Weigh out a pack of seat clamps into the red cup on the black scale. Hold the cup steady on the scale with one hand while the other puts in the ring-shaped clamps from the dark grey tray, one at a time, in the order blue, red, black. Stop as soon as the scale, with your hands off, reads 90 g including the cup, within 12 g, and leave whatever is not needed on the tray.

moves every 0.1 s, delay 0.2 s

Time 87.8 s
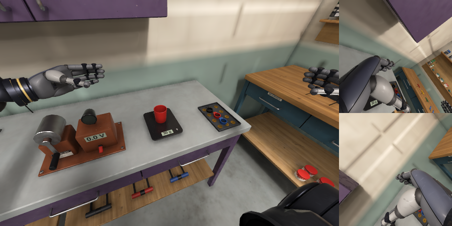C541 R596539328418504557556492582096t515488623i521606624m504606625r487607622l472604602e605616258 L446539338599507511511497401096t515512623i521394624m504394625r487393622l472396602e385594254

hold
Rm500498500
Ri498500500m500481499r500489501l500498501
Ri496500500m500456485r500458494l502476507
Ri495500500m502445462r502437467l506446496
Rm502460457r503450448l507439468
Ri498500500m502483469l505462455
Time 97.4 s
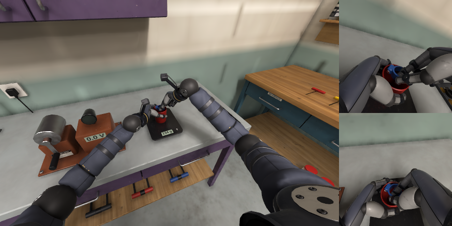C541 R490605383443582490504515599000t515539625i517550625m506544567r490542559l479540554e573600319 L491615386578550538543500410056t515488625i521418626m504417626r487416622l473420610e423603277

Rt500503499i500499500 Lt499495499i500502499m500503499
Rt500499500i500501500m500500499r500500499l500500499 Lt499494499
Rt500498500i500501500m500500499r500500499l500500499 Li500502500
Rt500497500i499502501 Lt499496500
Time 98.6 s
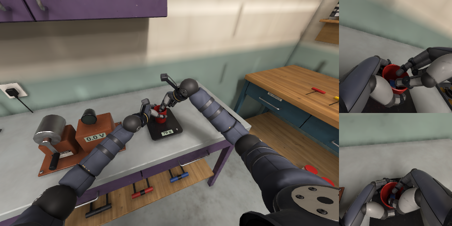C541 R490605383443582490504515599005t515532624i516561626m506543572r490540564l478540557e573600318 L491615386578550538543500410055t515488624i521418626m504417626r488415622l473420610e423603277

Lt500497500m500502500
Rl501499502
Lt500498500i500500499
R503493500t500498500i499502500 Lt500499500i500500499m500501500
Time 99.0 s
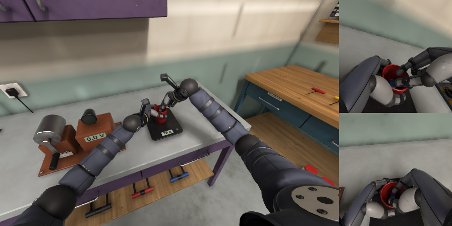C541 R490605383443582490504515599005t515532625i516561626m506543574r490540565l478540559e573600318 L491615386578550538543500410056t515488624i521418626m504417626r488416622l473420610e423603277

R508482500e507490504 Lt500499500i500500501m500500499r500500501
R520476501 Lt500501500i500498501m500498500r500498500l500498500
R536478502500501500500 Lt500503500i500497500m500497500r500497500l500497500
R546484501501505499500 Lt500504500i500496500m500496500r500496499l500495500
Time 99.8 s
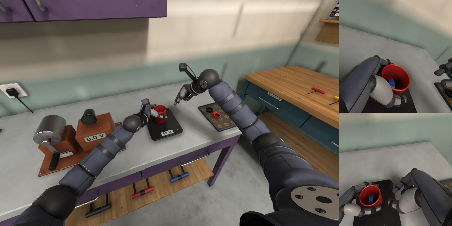C541 R512595383443582498517514598008t515531625i515563626m506543574r490540566l479539560e586595316 L491615386578550537543500410070t515495625i521411626m504410626r487408622l472411609e423603277

R537502500502518498500 Ll500498499
R536504500502518498500
R534506500502518498500
R533508500501518498500
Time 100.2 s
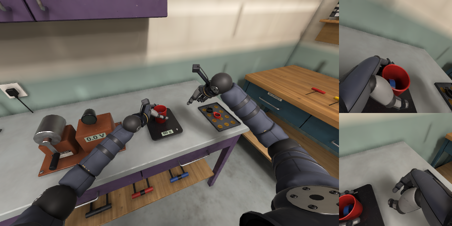C541 R529595384448584516543509590008t515531625i515563626m506543574r490540566l479539560e596594309 L491615386578550537543500410083t515502624i521404626m504404626r487403622l472404607e423603277

R533510500501518498500e515497488
R533513500502518498500
R533515500502518498500
R533517500502518498500
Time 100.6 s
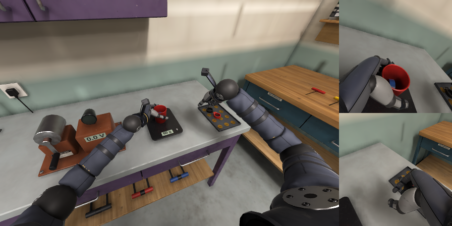C541 R544599385457584532566506575008t515531625i515563626m506543574r490540566l479539560e603594304 L491615386578550537543500410083t515502624i521404626m504404626r487403622l473405607e423603277

R533519501502518498500
R534522501502517498500
R536524501501515498500
R533522501501511498500e512497486
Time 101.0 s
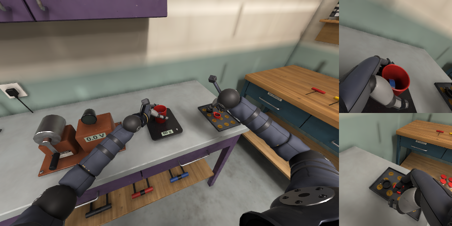C541 R559607385469584545584502555008t515531625i515563626m506543574r490540566l479539560e607595298 L491615386578550537543500410083t515502624i521404626m504404626r487403622l473405607e423603277

R526517501
R516510500
R507504500
hold
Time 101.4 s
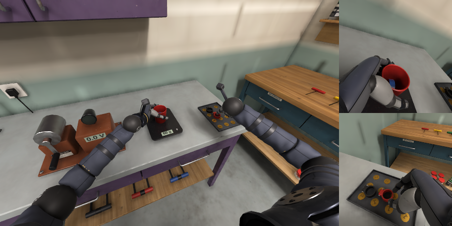C541 R573616386476584549590500543008t515531625i515563626m506543574r490540566l479539560e612594291 L491615386578550538543500410083t515502624i521404626m504404626r487403622l473405607e423603277

hold
hold
hold
R494509507
R488517514
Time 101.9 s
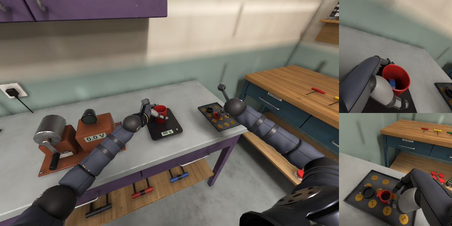C541 R573616386477584549590500543008t515531625i515563626m506543574r490540566l479539560e613593291 L491615386578550538543500410083t515502624i521404626m504404626r487403622l473405607e423603277

R488521514
R492521510
R497518504
R499512501
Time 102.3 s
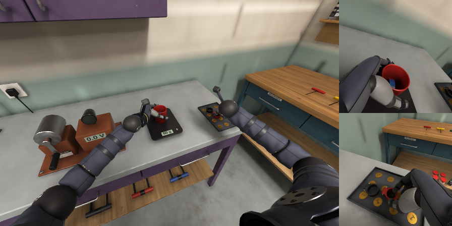C541 R570622390477584549590500544008t515531625i515563626m506543574r490540566l479539560e608598293 L491615386578550538543500410083t515502624i521404626m504404626r487403622l473405607e423603277

R500507500
hold
hold
Rt500505500i501494500 Lt500496500i500503500m500504500r500504500l500505502
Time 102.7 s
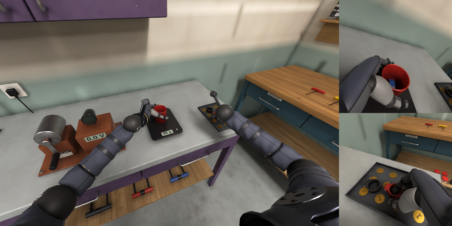C541 R569628392477584549590500543007t515531625i515563626m506543574r490540566l479539560e606601293 L491615386578550538543500410083t515502624i521404626m504404626r487403622l473405607e423603277

Rt500506500i501493500 Lt500489500i500510500m500512500r500512500l500510502
Rt500506500i501493500 Lt500489500i500510500r500512500l500505502
Rt500506500i501493500 Lt500490500i500510500m500505500r500505500l500505500
Rt499505499i500494499 Lt500497500i500503500m500504500r500504500
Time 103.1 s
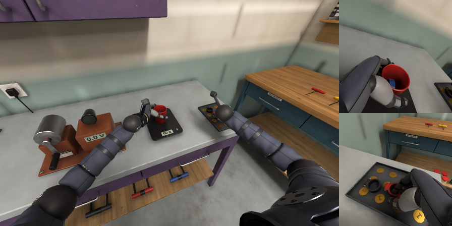C541 R569628392477584549590500544000t516535625i516557626m506543574r490540566l479539560e606601293 L491615386578550538543500410069t515495625i521411626m504412626r487411622l473413609e423603277

Rt499506499i500496499 Lt500497500i500503500
Ri501496499 Lt500497500i500500499
Rt500505498i501494498m500500497r500501498l500500498 Lt500493499i500503499m500502499r500501500l500503500
R500499500t500505498i501493498r500500497
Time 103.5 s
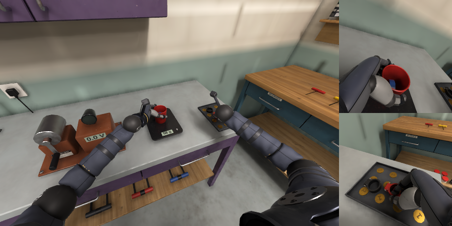C541 R569628392477584549590500543000t516540625i516552626m506543574r490540566l479539560e606601293 L491615386578550538543500410058t515490625i521417626m504417626r487416622l473416609e423603277

R499491500t500506498i501493498m500500497r500500497l500500497 Lt500493499i500504500m500504499l500505500
R497480499t500504499i501495499m500500497r500500497 Lt500495500l500504500
R490469498500497501500l500501498e502489509 Lt500497500i500501500m500504500r500501500
R483461498499492501500t501505499m500500498r500501498l500501498 Lt499498500m500503500
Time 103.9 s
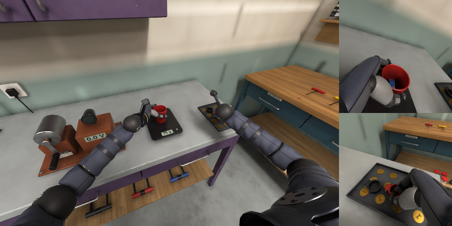C541 R568624391477584549590500544000t515540624i517551625m506543570r490540562l479539557e605600294 L491615386578550538543500410054t515487624i521419625m504418625r487416622l473421609e423603277

R478458498498487501500t501506498i500497499 Li500499500l500499500
R475461497498483501500 Lt499498500m500502500
R473466497498481502500
R471471497498481502500 Lt500499500
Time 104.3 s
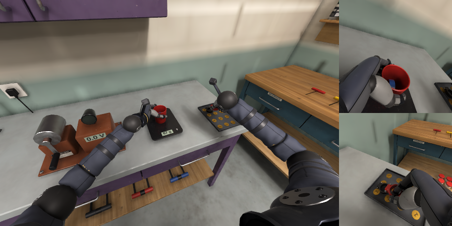C541 R559607390467585542581502559000t516539625i517550625m506543568r490541560l478540555e606595299 L491615386578550538543500410055t515489624i521419625m504418625r487416622l473420609e423603277

R468477497498481502500t501507498i501496499
R466482497498481502500m500501499
R464486496498482502500t501508497i501495498m500501498r499501499l500500499
R464490496498482502500t501508498i501493498r499501498
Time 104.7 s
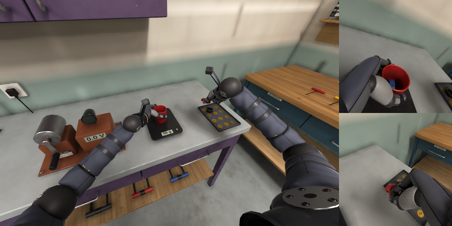C541 R547598389456585530564506577000t516539624i517551625m506543568r490541560l478540555e604592303 L491615386578550538543500410056t515489624i521419625m504418626r487416622l473420609e423603277

R463495496498481502500t501507498i501493498m500500498l500501498e487499512
R462497496498481503500t501507498i501492497
R460498496498481503500t501506498i501493497
R458500496498481502500t501508498r500501499
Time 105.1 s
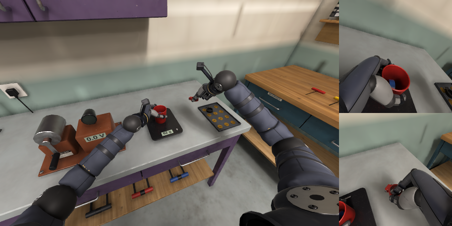C541 R528594386447584511536511593000t516540624i517550625m506544566r490542558l478541553e597592310 L491615386578550538543500410056t515489624i521419625m504418626r487416622l473420609e423603277

R455501496498482502500t501506498i500498499
R452502495498483502500i500499500m500500501r500500501l501499501
R451503494499488501500m500500502
R452505493500494501500t501507498r500499502l501499502
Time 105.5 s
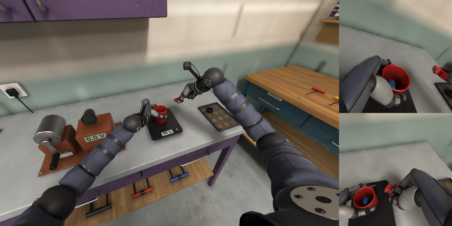C541 R508594384444582493509515598000t516539625i517550625m506544566r490542558l478541553e585594317 L491615386578550538543500410056t515489624i521419625m504418626r487416622l473420609e423603277

R461505494i500496499
R473505496500500500500
R487503498
R496501499
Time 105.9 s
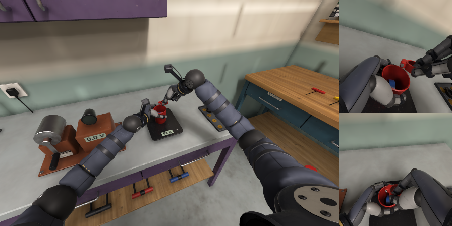C541 R493596382444582490504515599000t516540624i517552626m506544567r490541560l479540555e576596320 L491615386578550538543500410056t515489624i521419625m504418626r487416622l473420609e423603277

hold
hold
R499508499t501504499m500500501
R498517499
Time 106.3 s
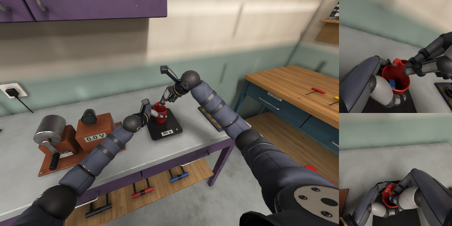C541 R490597381444582490504515599000t516541624i516552626m506544567r490541560l479540555e573596321 L491615386578550538543500410056t515489624i521419625m504418626r487416622l473420609e423603277

R498520499
R499516499
R500509500
R500502500
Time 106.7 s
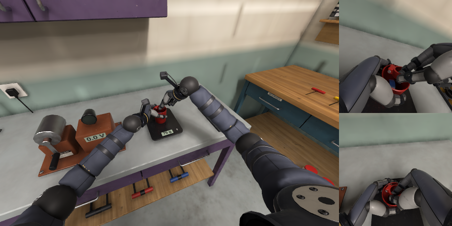C541 R490604381444582490504515599000t516540624i516552626m506544568r490541560l479540555e573600319 L491615386578550538543500410056t515489624i521419625m504418626r487416622l473420609e423603277

hold
hold
Rt500502499i500497499
Rt499500500i500499500
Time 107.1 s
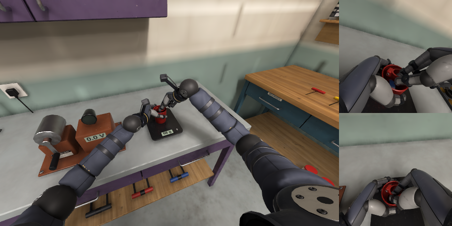C541 R490605381444582490504515599000t516540624i516552626m506544568r490541560l479540555e573600318 L491615386578550538543500410056t515489624i521419625m504418626r487416622l473420609e423603277

Rt500498500i500501500
Rt500497500i499503500
Rt500497500i499505500
Rt500494500i498512500m500500502r500500502l500500501
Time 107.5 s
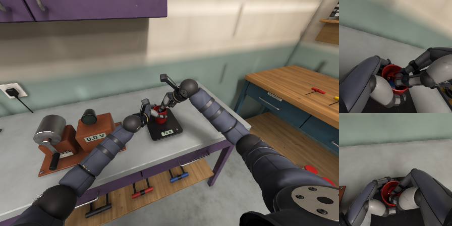C541 R490605381444582490504515599000t515538625i517552626m506544568r490541560l479540555e573600318 L491615386578550538543500410056t515489624i521419625m504418626r487416622l473420609e423603277

Rt500493499i498514499m500499504r500499503l500499502
Rt500497500i499507499m500499504r500498503l500499504
Ri500501500m500500503r500499503l501499503
Rt500502500m500500502
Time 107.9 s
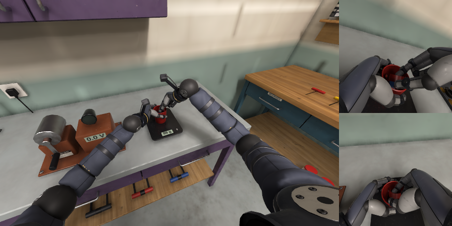C541 R490605381444582490504515599006t515532624i515562625m506544571r490541562l478539556e573600318 L491615386578550538543500410056t515489624i521419625m504418626r487416622l473420609e423603277

Rr500500502l500500501
Rr500500502
hold
hold
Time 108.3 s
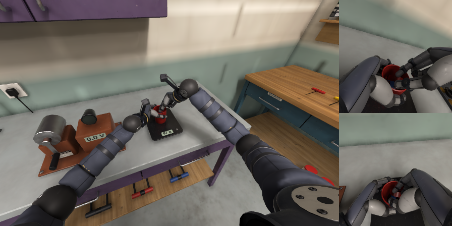C541 R490605381444582490504515599005t515533624i516561626m506543574r490540565l478539559e573600318 L491615386578550538543500410056t515489624i521419625m504418626r487416622l473420609e423603277

R503489497t500492500i500508500 Lt500499500m500501500
R508478494t500483500i500516499 Lt501500500m500501500
R518473488t500483500i500517500 Lt500502500i500498500m500498500r500498500l500498500
R527474482i499511500e525489497 Lt500503500i500497500m500497500r500497500l500497500
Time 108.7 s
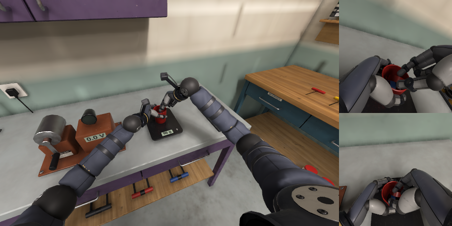C541 R491600380444582490504515599015t515526624i516568626m506544574r490540566l478539559e575598319 L491615386578550538543500410056t515490624i521419625m504418626r487416622l473420609e423603277

R534480477 Lt500504500i500495500m500495500r500495500l500495500
R538486474 L500499499t500507500i500492500m500492500r500492500l500490499
R539491473 L494496496t500514500i500485500m500485500r500487500l500486497
R539492473 L487491493t500516499i500485500m500483499r500484500l500486495
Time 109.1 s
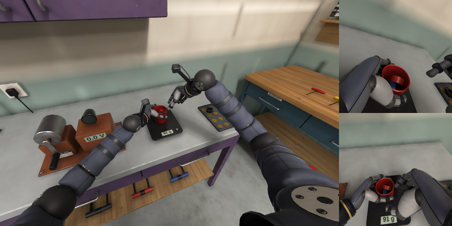C541 R505591371444582490504514599032t515515624i515579626m506543574r490540566l478539559e588595315 L491615385578550537543500410067t515494624i521413625m504413626r487410622l472413609e423603277

R538493474 L478483490m500488499r500489500l500490495
R535494476 L472476487l500494497
R527495481 L469470485t500502500i500497500m500498500
R519496486 L470465485l499496498
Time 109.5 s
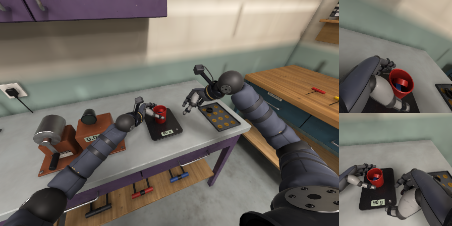C541 R521588359443582490504514599032t515515624i515579626m506543574r490540566l478539559e605591304 L482608381578550538544500410096t515510623i521398625m504396625r487395622l473401605e414602274

R510498493 L472463486
L475464488
L481470491
L487479494
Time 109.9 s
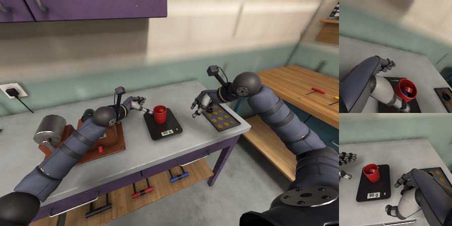C541 R527587356444582490504515599032t515515624i515579626m506543574r490540566l478539559e610589299 L471595376578550538544500410096t515511623i522396625m504396625r487395622l472397603e404597271

L494489497
hold
L500500500
hold
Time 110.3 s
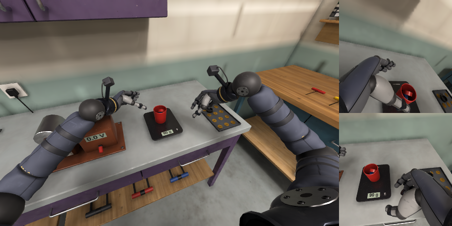C541 R527587356444582490504515599032t515515624i515579626m506543574r490540566l478539559e610589299 L467587374578550538543500410096t515511624i522396625m504396625r487395622l472397603e398593270

hold
hold
hold
hold
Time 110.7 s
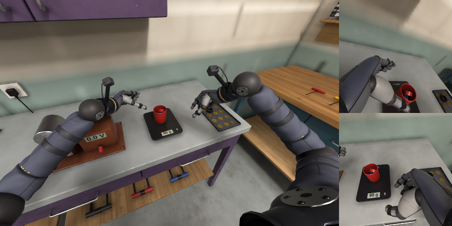C541 R527587356444582490504515599032t515515624i515579626m506543574r490540566l478539559e610589299 L467587374578550538543500410096t515511624i522396625m504396625r487395622l472397603e398593270

hold
hold
hold
hold
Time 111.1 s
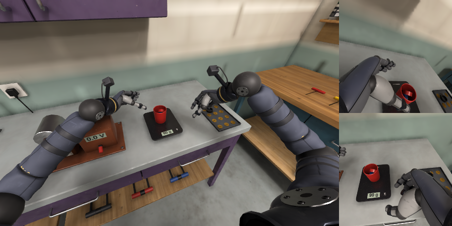C541 R527587356444582490504515599032t515515624i515579626m506543574r490540566l478539559e610589299 L467587374578550538543500410096t515511624i522396625m504396625r487395622l472397603e398593270

done
